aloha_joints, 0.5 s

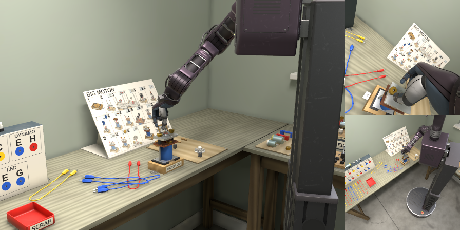R joints 44 54 -93 110 11 -78 117, 405 -247 178, 0 0 -100, 78 -62 0, 16, tips 13 20 104, 12 59 105, 6 37 62, -8 34 55, -18 33 50. Torso joints 925. Base. Camera 66 1108 599, 20 -94 -26, -98 -21 0
[0.765, 0.942, -1.617, 1.918, 0.191, -1.366, 2.046, 0.19, 0.013, 0.020, 0.104, 0.012, 0.059, 0.105, 0.006, 0.037, 0.062, -0.008, 0.034, 0.055, -0.018, 0.033, 0.050, 0.925, 0.000, 0.000, 0.000]

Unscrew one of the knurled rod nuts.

[0.743, 0.923, -1.618, 1.873, 0.170, -1.338, 2.056, 0.20, 0.013, 0.020, 0.104, 0.012, 0.059, 0.105, 0.005, 0.037, 0.061, -0.008, 0.034, 0.055, -0.018, 0.033, 0.049, 0.925, 0.000, 0.000, 0.000]
